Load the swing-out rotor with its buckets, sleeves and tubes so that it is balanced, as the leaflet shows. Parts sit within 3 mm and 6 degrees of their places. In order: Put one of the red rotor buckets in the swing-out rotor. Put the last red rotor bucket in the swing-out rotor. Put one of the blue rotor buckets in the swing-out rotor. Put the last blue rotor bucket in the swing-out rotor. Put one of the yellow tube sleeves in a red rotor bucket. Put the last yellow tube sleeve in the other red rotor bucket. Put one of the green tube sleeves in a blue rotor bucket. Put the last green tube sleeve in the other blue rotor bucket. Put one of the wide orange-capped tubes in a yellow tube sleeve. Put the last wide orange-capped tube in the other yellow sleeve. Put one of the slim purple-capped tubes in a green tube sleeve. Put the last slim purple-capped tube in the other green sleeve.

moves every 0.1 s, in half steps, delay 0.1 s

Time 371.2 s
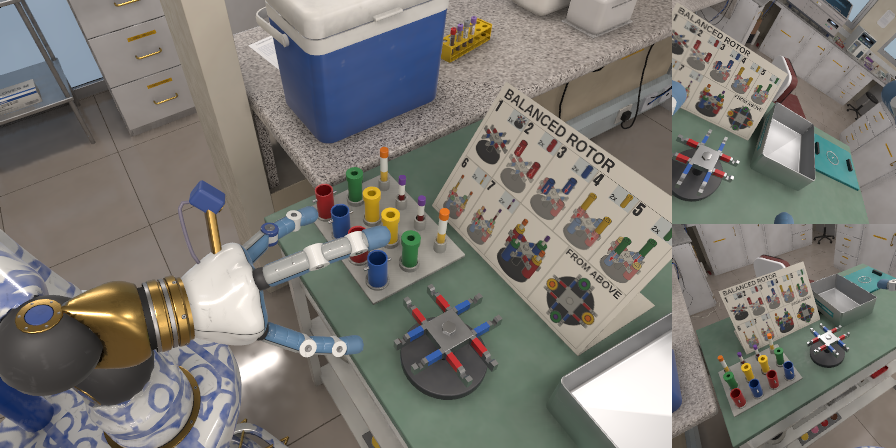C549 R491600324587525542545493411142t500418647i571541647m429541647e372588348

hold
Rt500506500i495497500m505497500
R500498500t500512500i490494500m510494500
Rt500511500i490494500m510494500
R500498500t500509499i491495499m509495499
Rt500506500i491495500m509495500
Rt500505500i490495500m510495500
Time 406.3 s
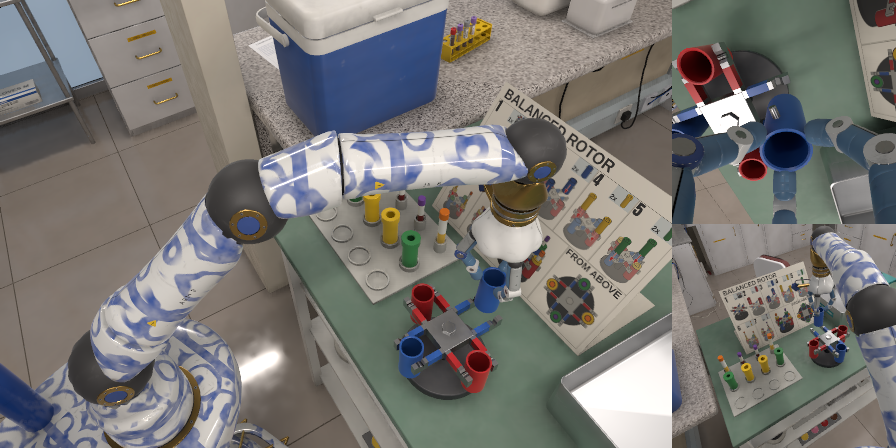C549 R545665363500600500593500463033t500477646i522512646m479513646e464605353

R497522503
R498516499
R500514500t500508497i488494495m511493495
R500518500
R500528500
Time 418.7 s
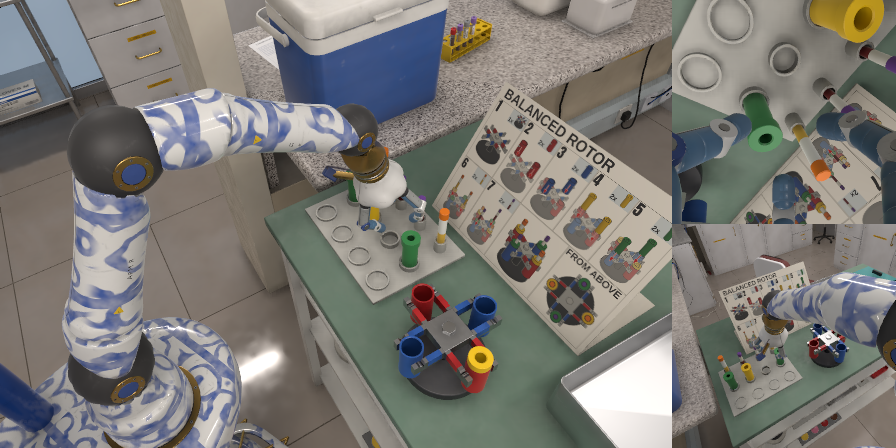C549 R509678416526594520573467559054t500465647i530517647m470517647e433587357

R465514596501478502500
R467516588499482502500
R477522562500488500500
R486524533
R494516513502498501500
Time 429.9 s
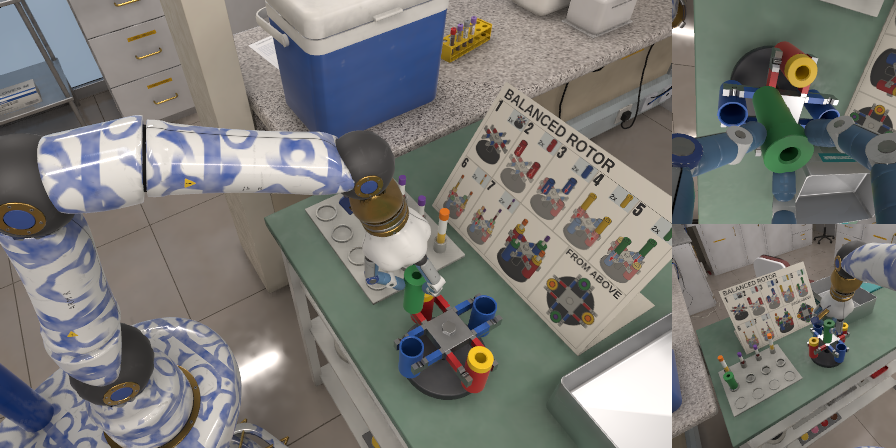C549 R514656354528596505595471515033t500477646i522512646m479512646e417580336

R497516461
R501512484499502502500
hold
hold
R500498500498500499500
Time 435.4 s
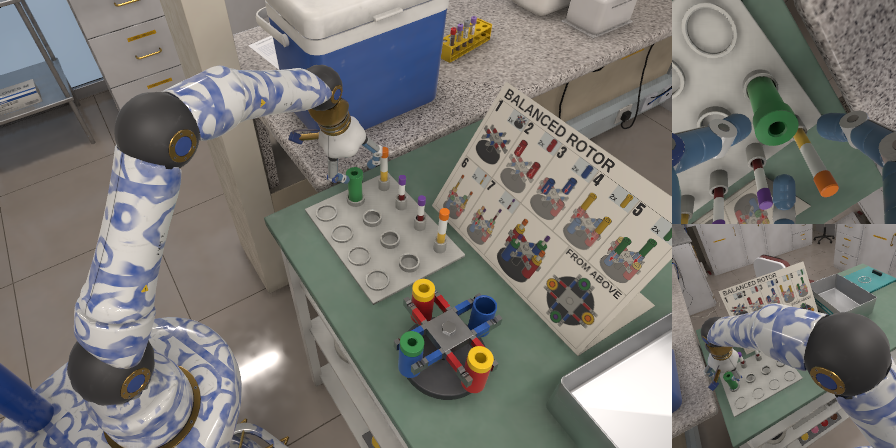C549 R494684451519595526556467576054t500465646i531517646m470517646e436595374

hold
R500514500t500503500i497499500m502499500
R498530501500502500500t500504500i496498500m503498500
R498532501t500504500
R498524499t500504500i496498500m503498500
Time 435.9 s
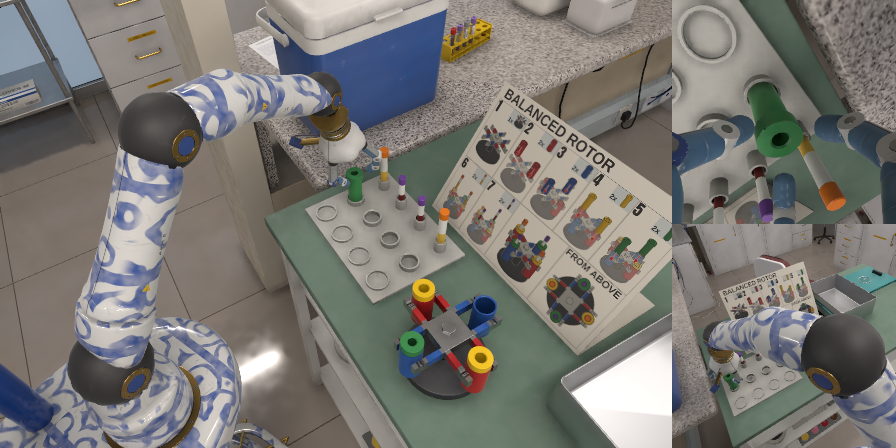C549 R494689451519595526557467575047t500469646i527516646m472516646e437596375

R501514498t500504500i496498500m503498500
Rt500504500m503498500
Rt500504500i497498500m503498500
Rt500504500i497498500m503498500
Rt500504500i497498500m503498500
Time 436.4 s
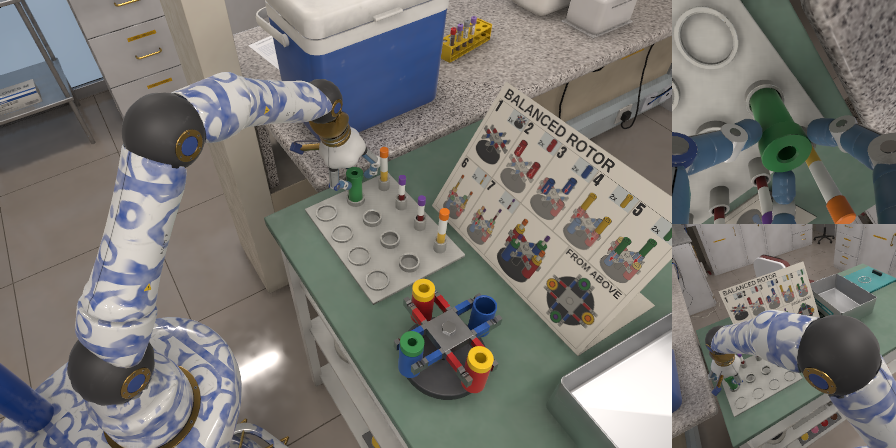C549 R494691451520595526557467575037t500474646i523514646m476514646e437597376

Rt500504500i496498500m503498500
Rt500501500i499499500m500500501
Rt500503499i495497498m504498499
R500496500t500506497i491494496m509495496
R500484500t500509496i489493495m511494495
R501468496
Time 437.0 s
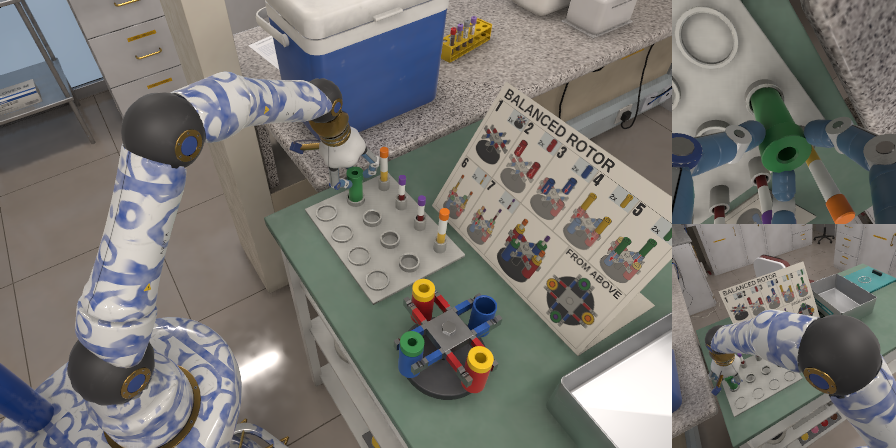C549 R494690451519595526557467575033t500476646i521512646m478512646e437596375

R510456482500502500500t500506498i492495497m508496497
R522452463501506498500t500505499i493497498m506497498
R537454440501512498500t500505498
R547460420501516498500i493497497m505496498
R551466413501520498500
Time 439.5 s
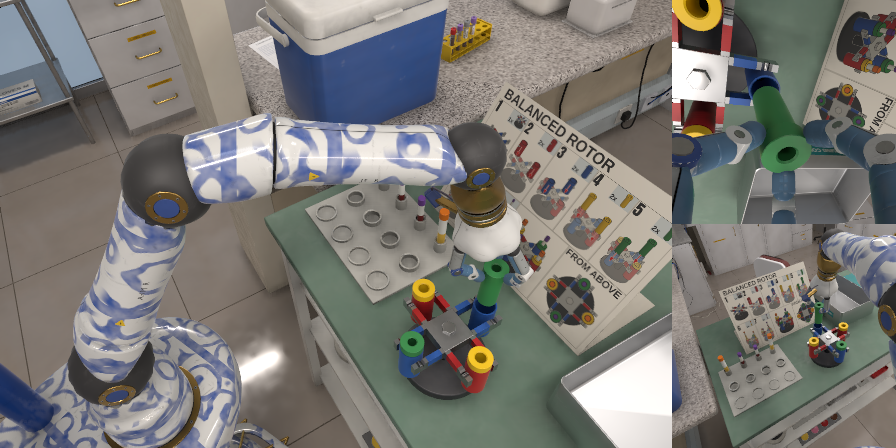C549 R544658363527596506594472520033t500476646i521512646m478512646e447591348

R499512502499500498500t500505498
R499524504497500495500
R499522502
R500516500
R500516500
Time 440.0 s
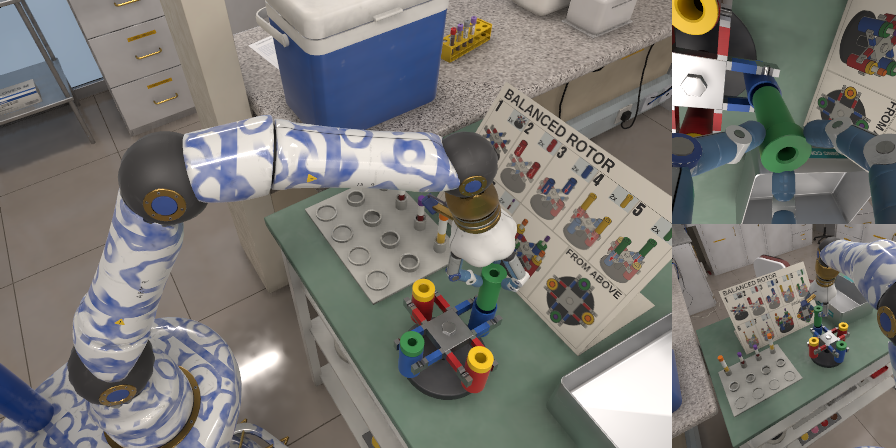C549 R545663364529596505593470520033t500476646i521512646m478512646e446591349

R500518500
R500526500
R500538500
R498542499
R498542499
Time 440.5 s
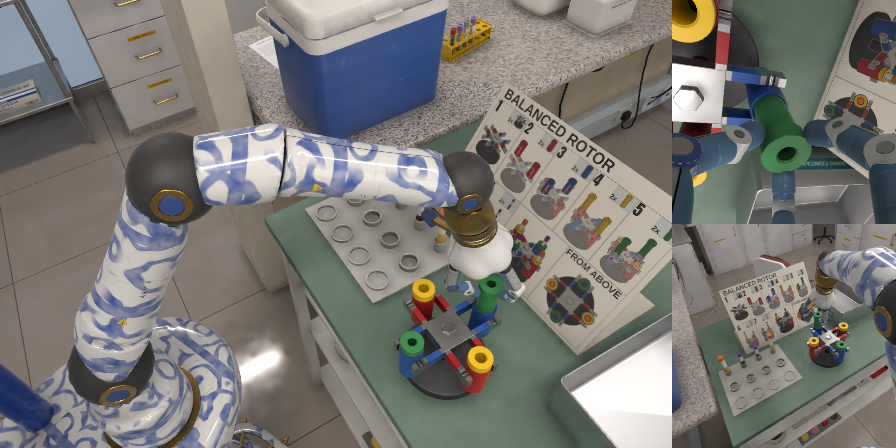C549 R544672364529596505593471520033t500476646i521512646m478512646e448591349

R500542500
R500540500
R500528500
R500514500
R500504500
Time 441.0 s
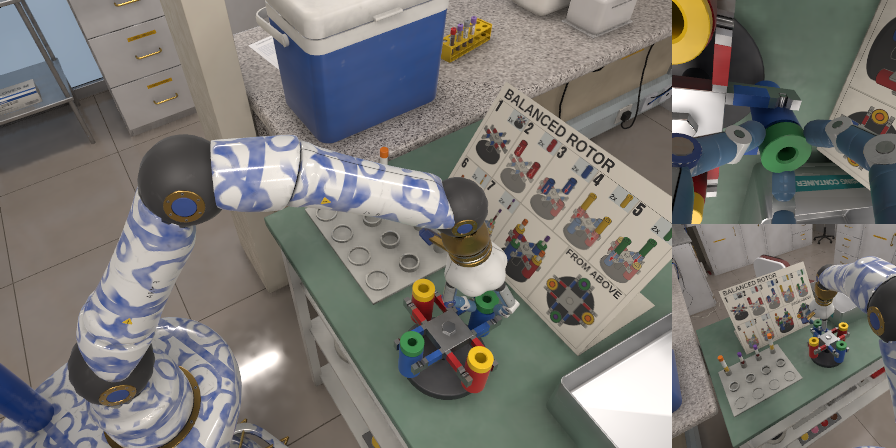C549 R544681364529596505593470520033t500476646i521512646m478512646e450593350

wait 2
Rt500504499i495498499m505497498
R500496500t500501500i498499500m502499500
R500484500t500499500i501500500m499500500
R501472502t500499500i501501500m499501500
R497464516500498500500t500498499i502501499m498501499
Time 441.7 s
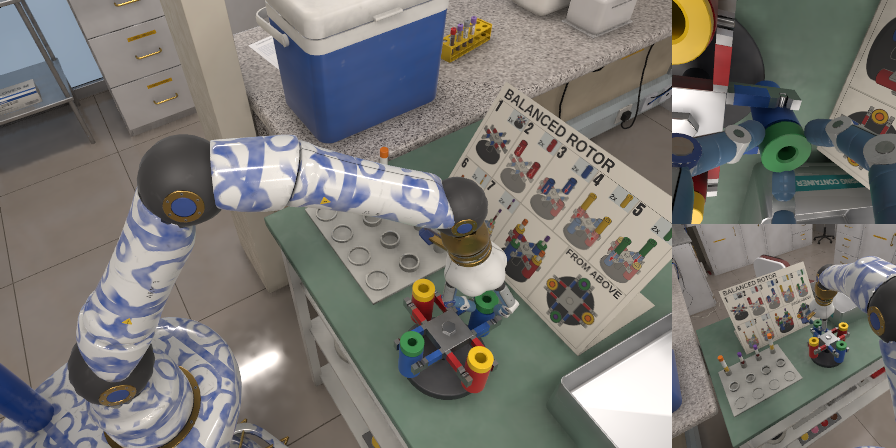C549 R544679364529596505593470520035t500475647i523513647m477513646e449592350

R492462533502496501500t500498500m498501500
R487470563502490499500t500497500i502501500m498502500
R482486588501482496500t500497500i502501500m498501500
R480496601501478496500t500497500m499501500
R480500601503476497500i502501500
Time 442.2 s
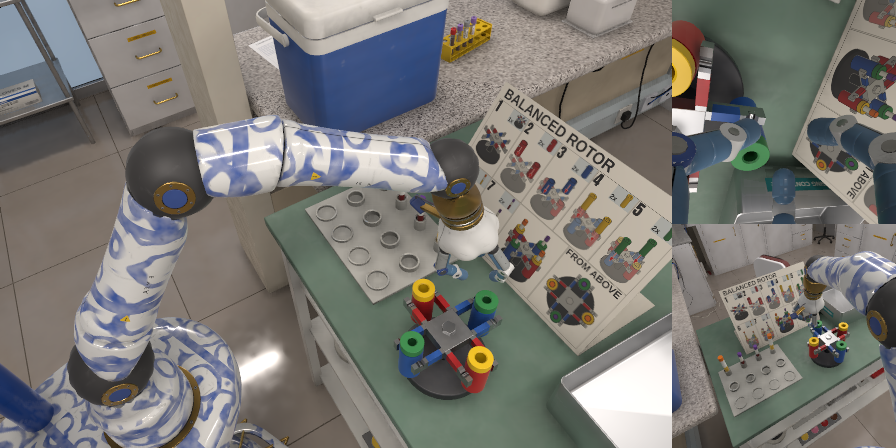C549 R541672380530595509590469529042t500471646i525514646m474515646e446592354

R480504601503476497500
R478506600504478495500
R479508596504480495500
R482514588503482497500
R488520559503488497500
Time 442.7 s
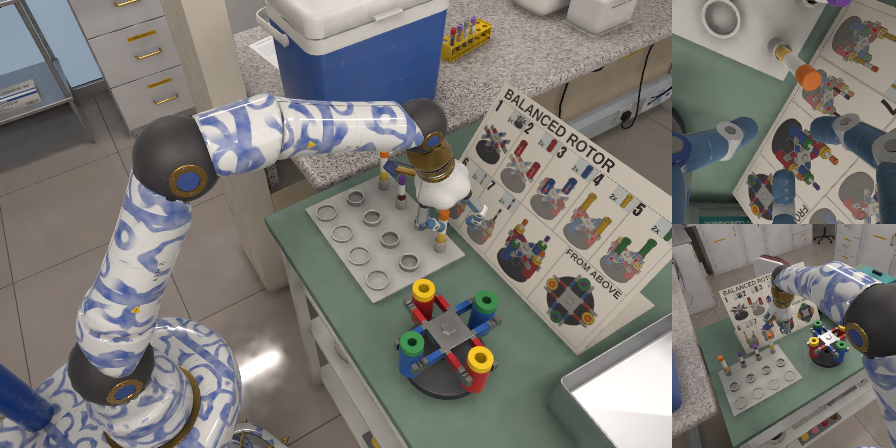C549 R536673408531594518581465547044t500470646i526515646m474515646e447595362

R493522531
R497516511
hold
R500500500
hold
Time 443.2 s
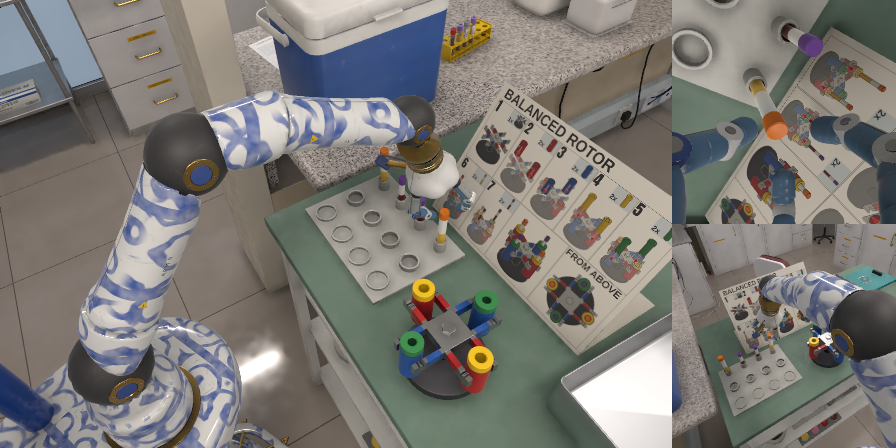C549 R535677414531593520579463549044t500470646i526515646m474515646e447596364

R500500500t500502500i498499500m501499500
R502514501t500504500i496498500m503498500
R502528501498498499500
R502532501t500504500i497498500m503498500
R501526498t500504500i497498500m503498500
R501512498t500504500i497498500m503498500
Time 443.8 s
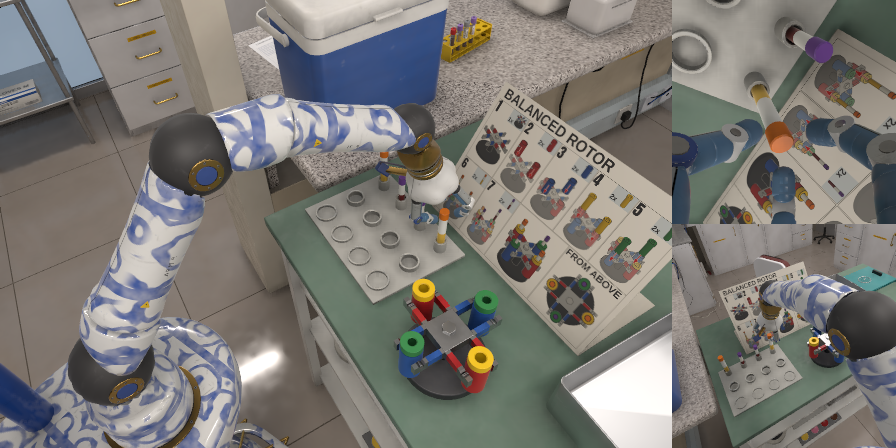C549 R535683415531593519578464550035t500475646i522513646m478513646e449597365

Rt500504500i496498500m503498500
Rt500504500m504498500
R500500500t500504500i496498500
Rt500504500m504498500
Rt500504500i496498500m504498500
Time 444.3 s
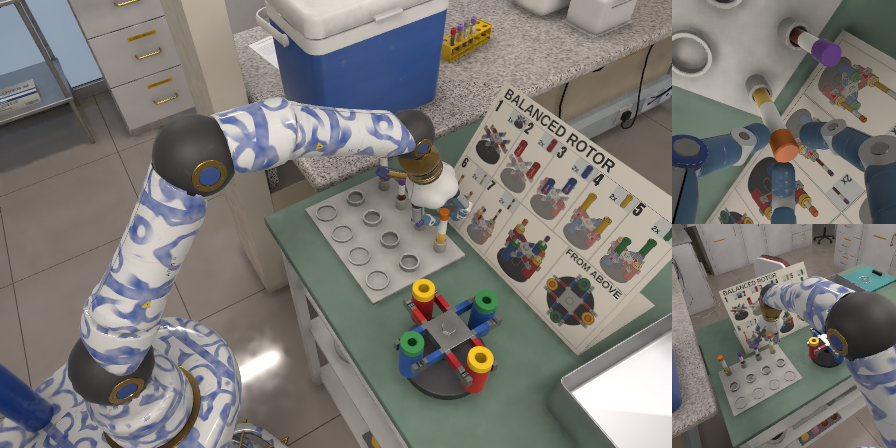C549 R535684414531593519578463550024t500481646i518510646m482510646e449597365

Rt500504500i496498500
Rt500504500m504498500
Rt500499500i501500500m501499500
Rt500502499i496498498m504498498
R500498500t500505497i492495496m508496496
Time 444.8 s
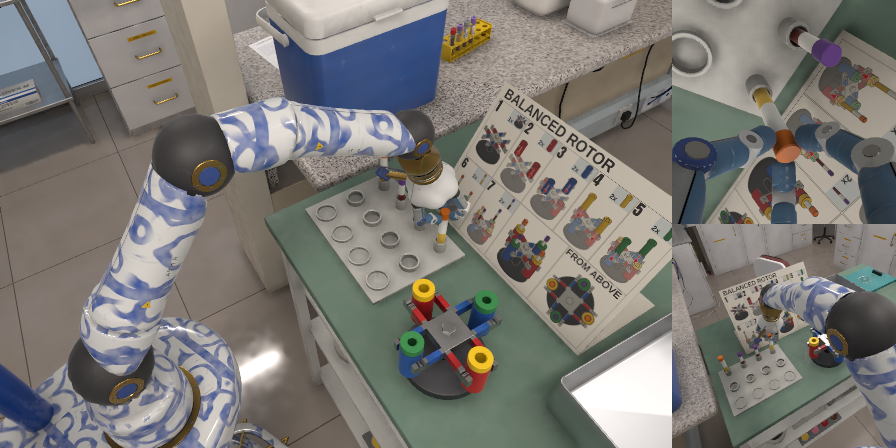C549 R535684414531593519578463550018t500484646i516509647m485508647e449597365

R500486500t500509496i489494494m510494494
R500472500t500507497i491495496m508496496
R498462499m508496496
R500454500
R502442494500502500500i491495495
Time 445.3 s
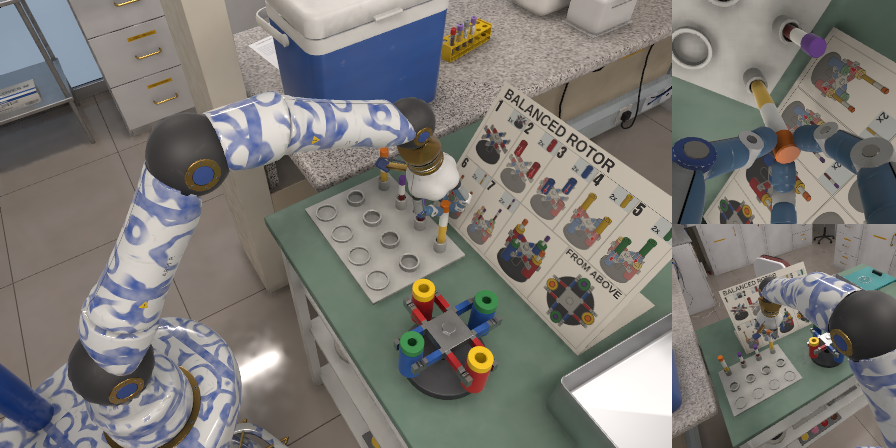C549 R535676414531593519578463550015t500485646i514508646m486508646e447596364

R500430487
R501422469502506501500m509495496
R502422451501512502500
R502434432501516502500i491495495m509495495
R502450417499518502500
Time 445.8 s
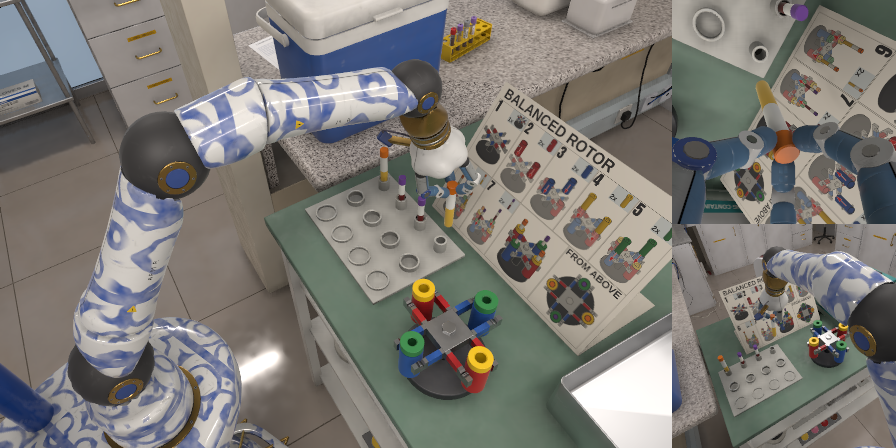C549 R535656404532593518583463543015t500485646i514508646m486507646e442590357

R503464407499520502500
R504476403499522504500
R505484401499522504500
R505488401499522502500
R503490401499522504500
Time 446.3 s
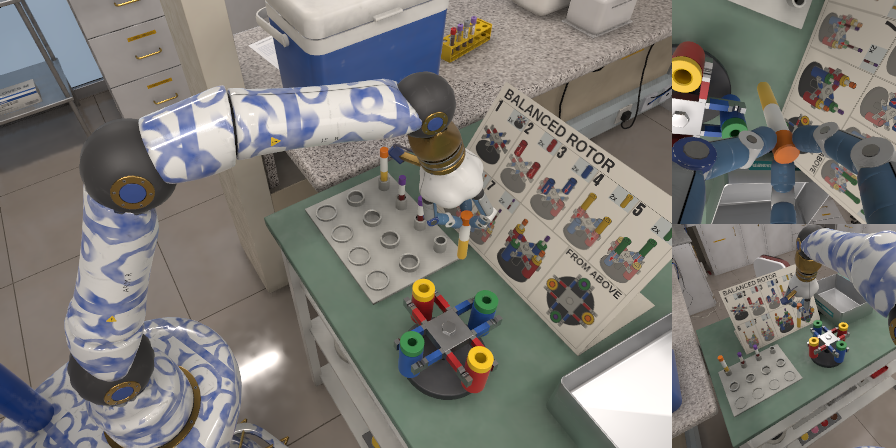C549 R536650377533594512590465525015t500485646i514508645m486507645e437586348

R505492401499522504500t500507497i491495496m509496496
R505494401497520503500
R505494401497518503500
R504496405497516503500
R503500413497514503500
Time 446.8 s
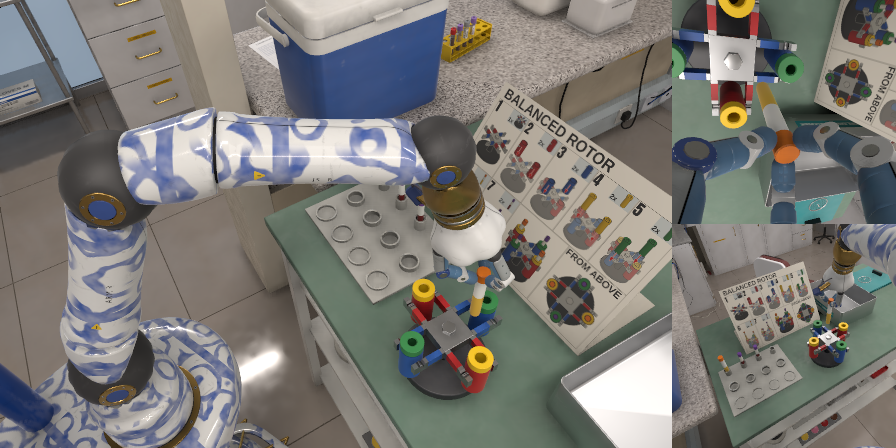C549 R537648349532595504594468509015t500485646i514508646m486507646e436585342

R503508436497510503500
R503514461498506501500
R501510484
hold
hold
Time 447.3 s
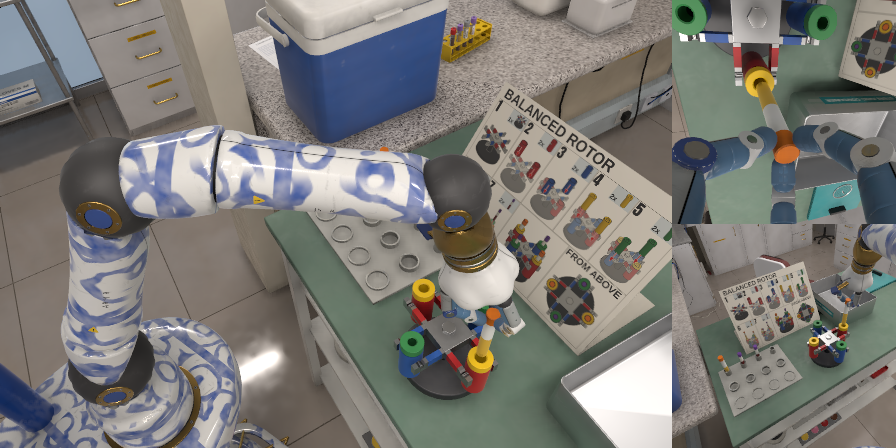C549 R537650339531595502595469504015t500485646i514508646m486507646e437585341

hold
R504504501499500502500
R504508499
R504512499
R500514500
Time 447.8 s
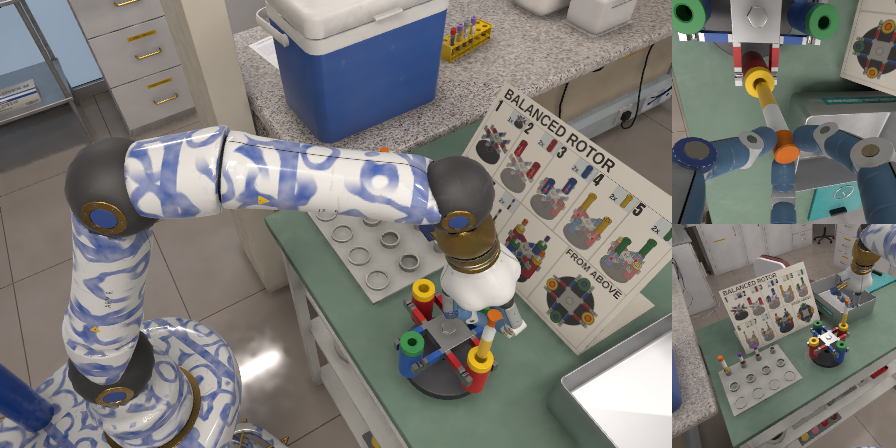C549 R538652339530595501595470504015t500485646i514508646m486507646e438585341

R500516500
R500518500
R500530500
R500540500
R500546500
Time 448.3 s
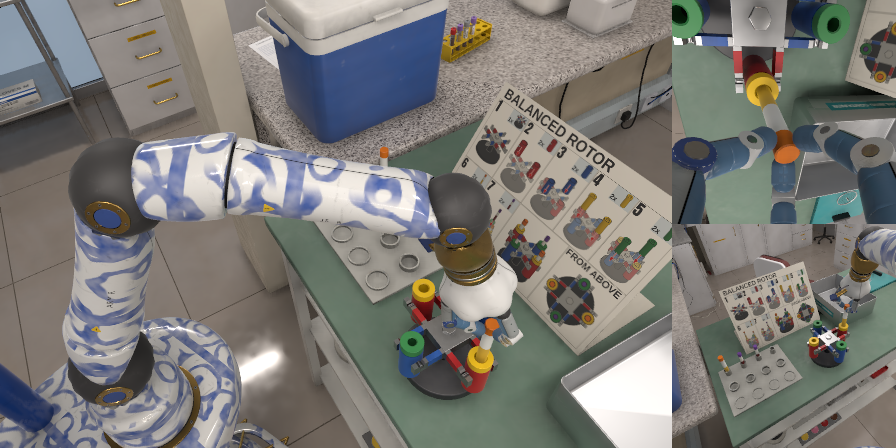C549 R538659339530595501595470504015t500485646i514508646m486507646e439586341

R499546502
R499546502
R500544500
R500530500
R498514499
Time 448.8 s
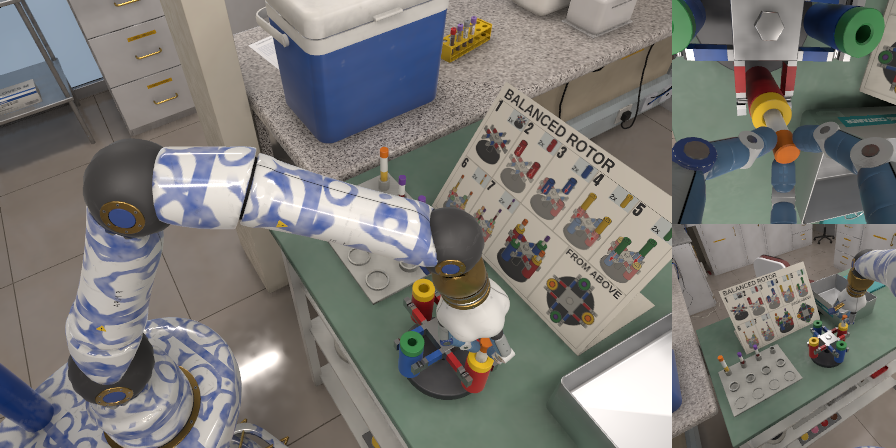C549 R538671339530595501595470504015t500485646i514508646m486507646e441587342

R498504499
hold
hold
Rt500504498i495497498m505498498
R500496500t500501500i499500500m501500500
R500484500t500499500i501500500m499500500
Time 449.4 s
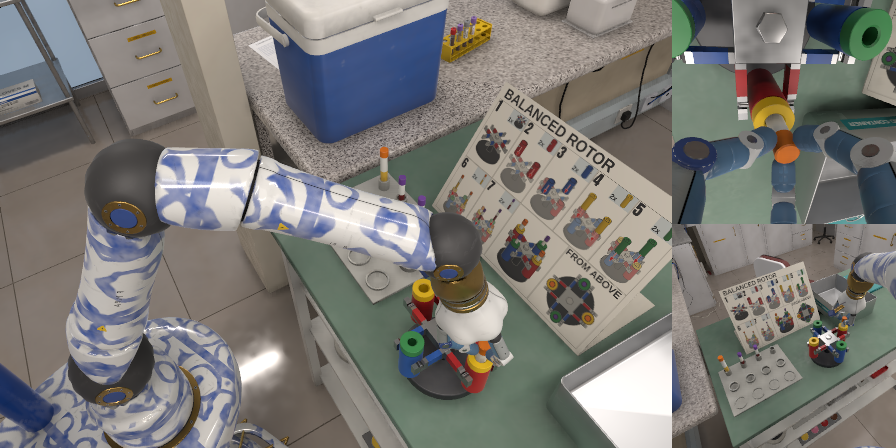C549 R538671339530595501595470504016t500485646i515508646m486508646e441587342

R499470502t500498500i501501500m499501500
R497464518500498500500t500498499i502501499m498501499
R492464539500496500500t500497500i502501500m498501500
R484478568502490499500t500491500i507504500m493504500
R477490589503484497500
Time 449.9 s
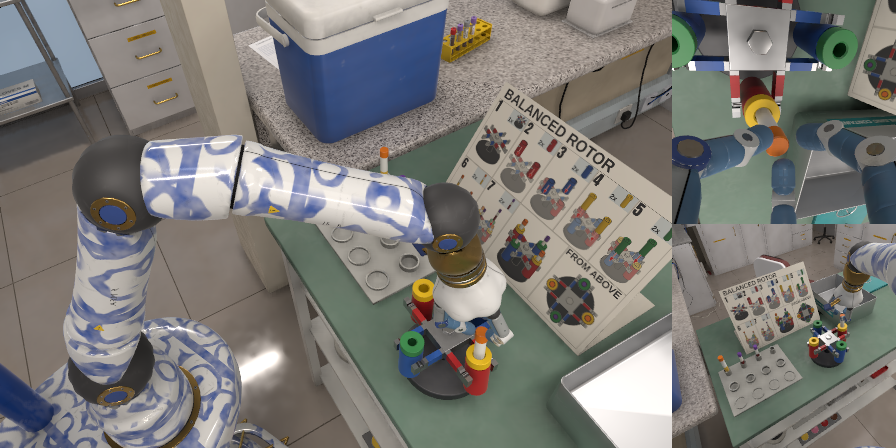C549 R536663348530595503595469508024t500480646i518510646m483509646e437585343

R474500599503482497500
R475506603503482497500
R475508603503480497500
R475510603503478497500
R476510601502476499500
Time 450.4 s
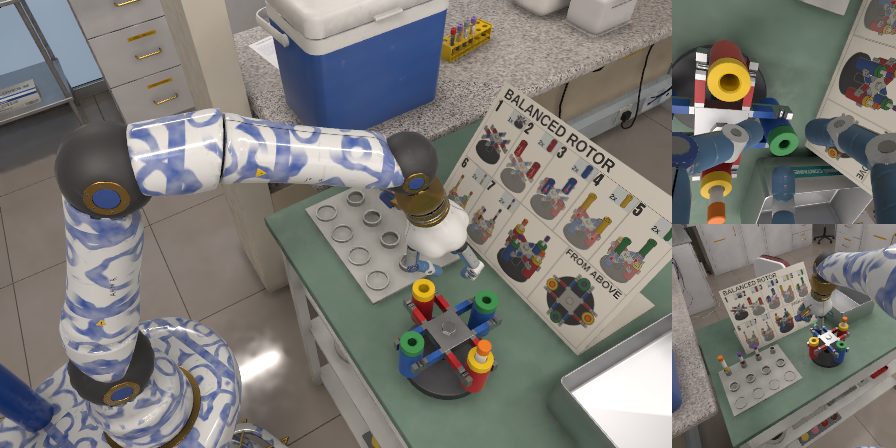C549 R529665377532594511591466525036t500474646i523513646m478512646e433584348

R476510601500476500500m499501500
R476510601500476500500
R474508601501476498500
R476508601501474498500
R475510603501474498500
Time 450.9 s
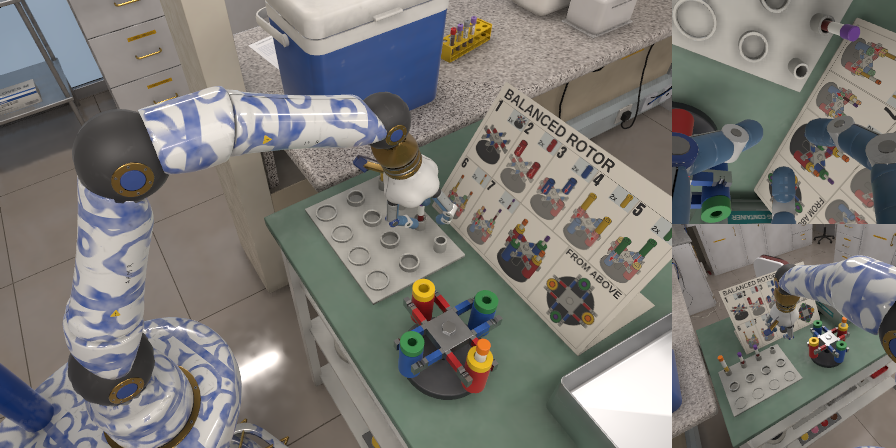C549 R523667405530594518582465545037t500474646i523513646m477513646e435587355

R475510603501476498500
R476510601502476499500
R476510601503478497500
R476510601503478497500
R476510601503480497500
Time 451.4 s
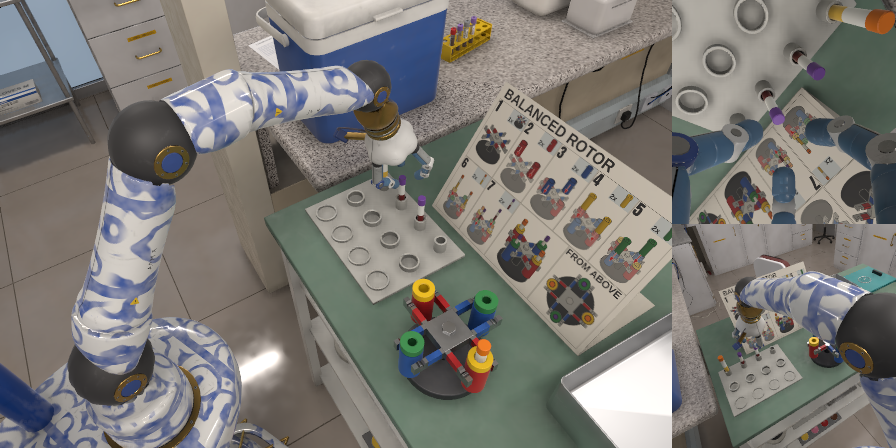C549 R516670434527593524569464562037t500474646i523513646m477513646e439593366

R478512600503482497500
R477514597502482499500
R477518589502484499500
R485524562502490499500
R491524535
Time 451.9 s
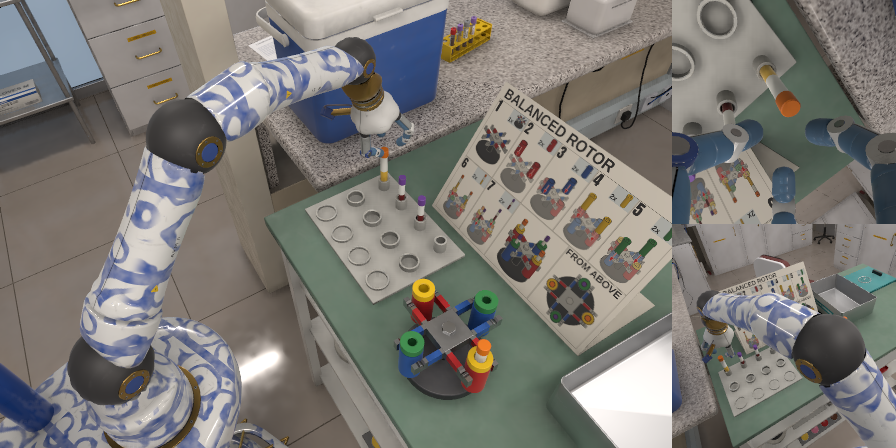C549 R510675458524593529559462571037t500474646i523513646m477513646e443602379

R498514514500498500500
hold
R500500500
hold
R500502500t500502500i498499500m501499500
R499516498502500499500t500504500i496498500m503498500
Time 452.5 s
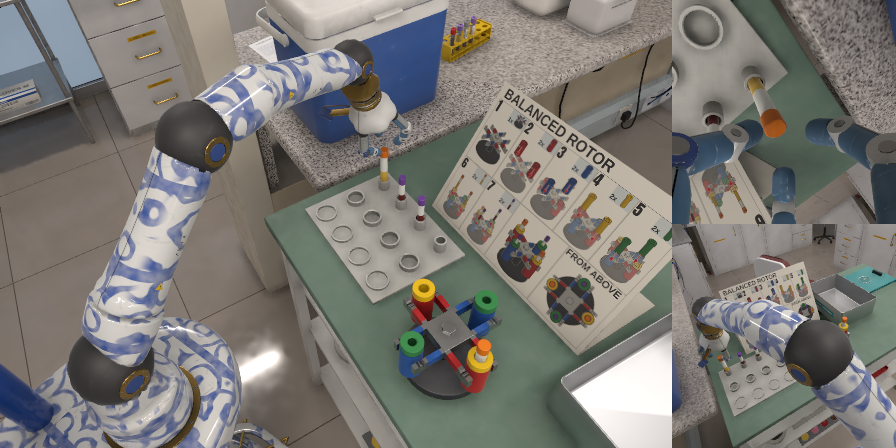C549 R510677460524593529559463572037t500474646i523513646m477513646e444604381

R499530498
R498532499t500504500i496498500m503498500
R500526500t500504500i496498500m503498500
R500514500i496498500m503498500
Rt500504500i496498500m503498500
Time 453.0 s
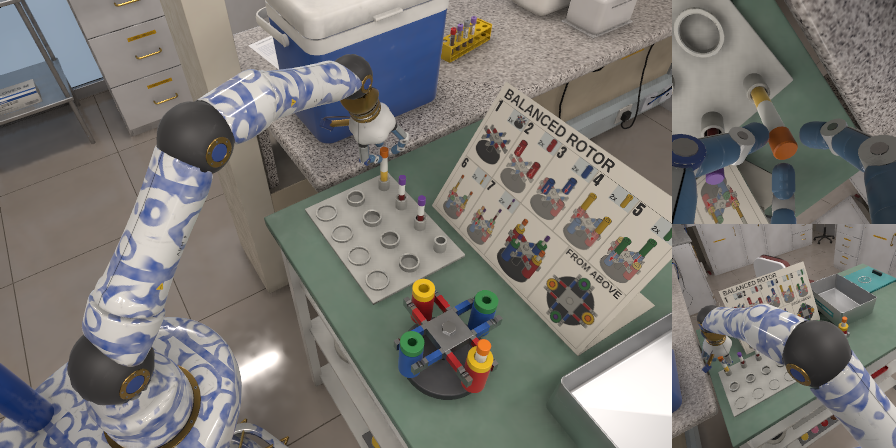C549 R510684460524592530558462571025t500480646i518510646m481511646e444605381

Rt500504500i496498500m503498500
Ri496498500m503498500
Rt500504500i496498500m504498500
Rt500499500i499499500m501500500
Rt500503499i495497498m504498498
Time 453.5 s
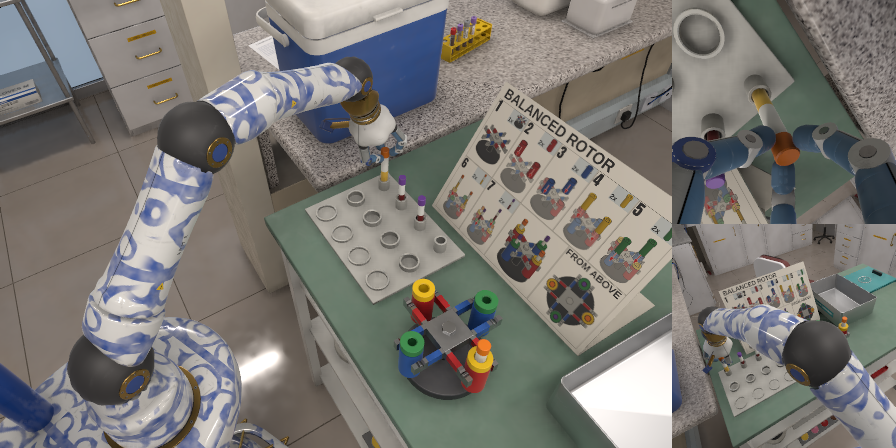C549 R510684460524592530558461571018t500484647i514508647m484509647e444605381

Rt500506497i491495495m508496496
R500498500t500508496i489494493m511494494
R500486500m510495495
R500470500i491495495
R501460498
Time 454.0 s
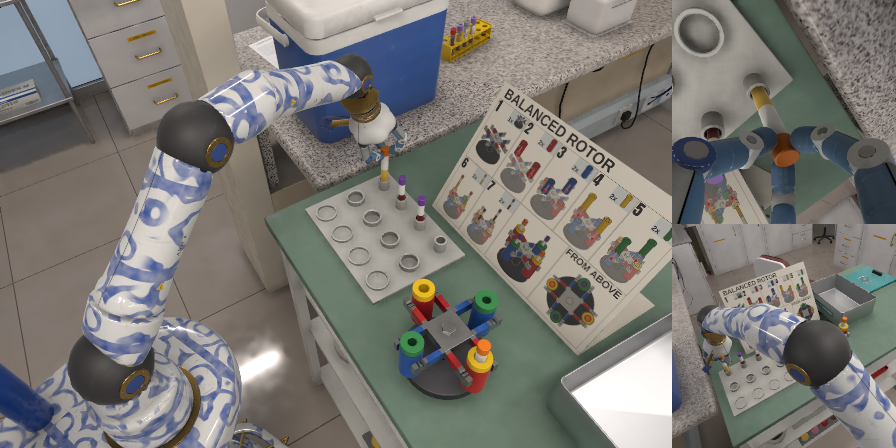C549 R510681460524592530558462571015t500486645i513507646m484508646e444604381

R501454498
R500442492500502500500
R501430482500504500500
R506426460499508502500
R508430440499512502500
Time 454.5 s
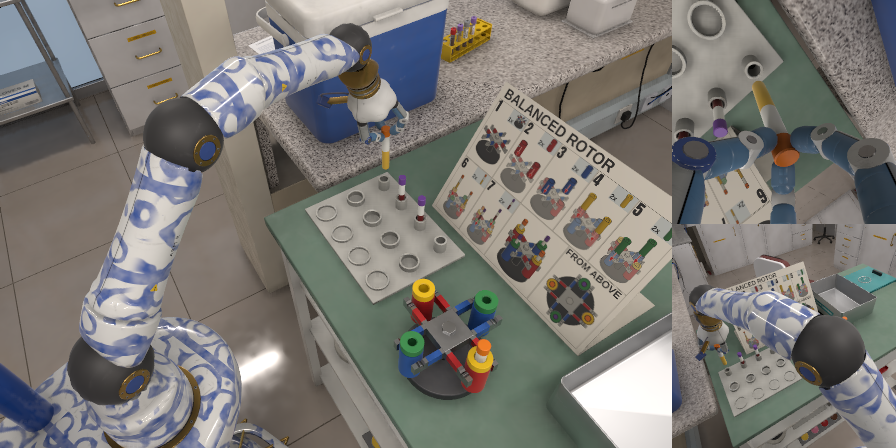C549 R510664456525592529561461569015t500486645i513507646m485508646e441599376

R509442421499514504500
R511456409499516504500
R514472404499518504500
R513480402497520503500
R514484400497520503500
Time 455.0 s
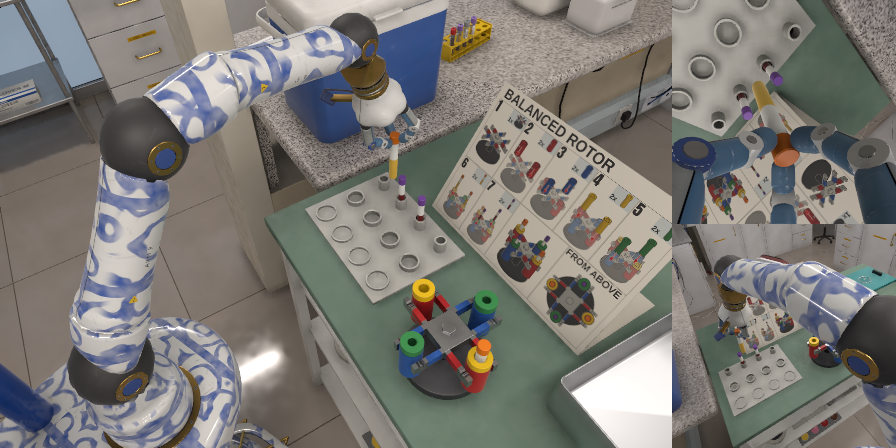C549 R513653431527593525572463559015t500485645i513507646m485508646e435589362

R514488400497520503500
R514488400497522503500
R511488401497522503500
R511488401497520503500
R514488400497518503500
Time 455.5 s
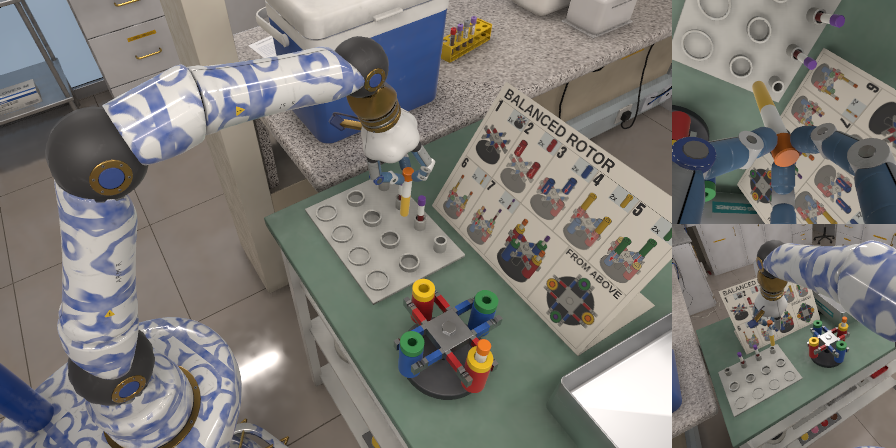C549 R517650403529594518583466544015t500486645i513507646m485508646e428583350

R514490400497518503500
R513492402497518503500
R514494406496516501500
R512498414496514501500
R508504438496510501500i490496495m510494495
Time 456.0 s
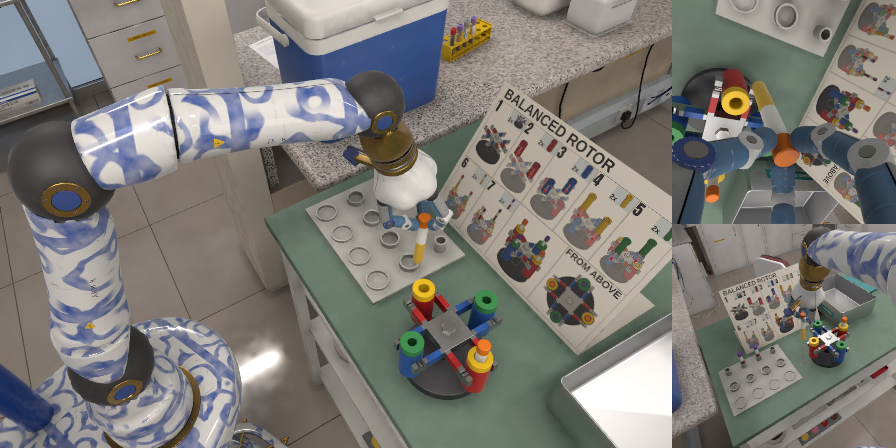C549 R520648376530595512590468531015t500485645i513507646m485508646e424581343

R506512460
R503510482498502499500
hold
hold
hold
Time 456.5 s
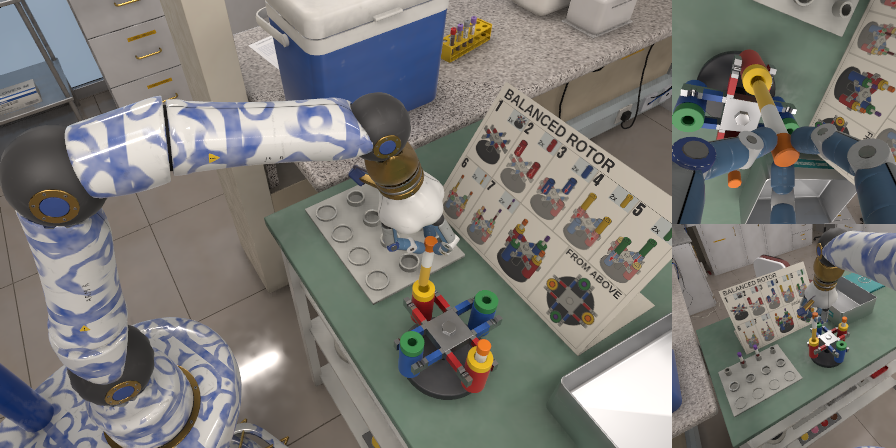C549 R521650371530595510590468529015t500485645i512507646m484508646e424581342

R498506501497502495500
R495512503496502493500
R495514503497500495500
R499514502
R500516500
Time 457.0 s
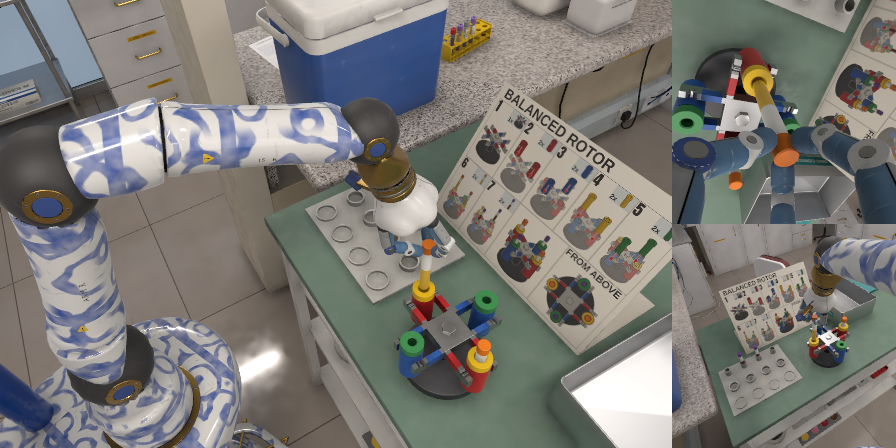C549 R520653371533594508589466529015t500485645i512507646m484508646e422581341

R500518500
R500528500
R500542500
R500546500
R500546500501500498500
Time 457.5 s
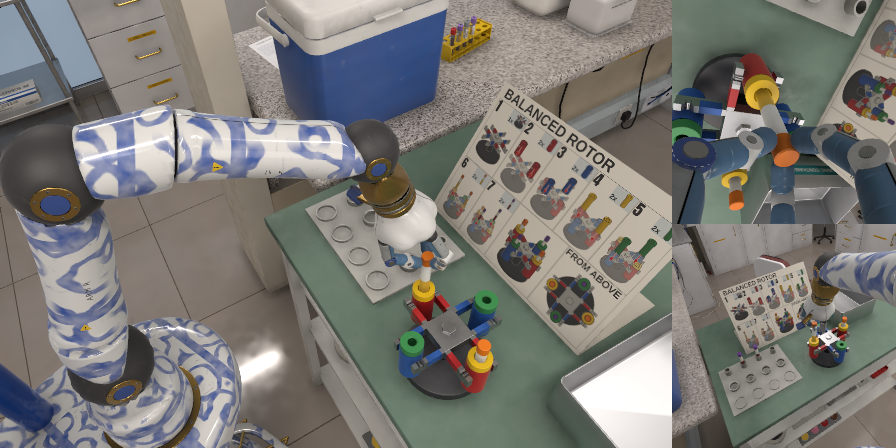C549 R520662371533594508589466529015t500485645i512507646m484508646e424581342

R500546500
R500544500
R500530500
R498514499
R498504499
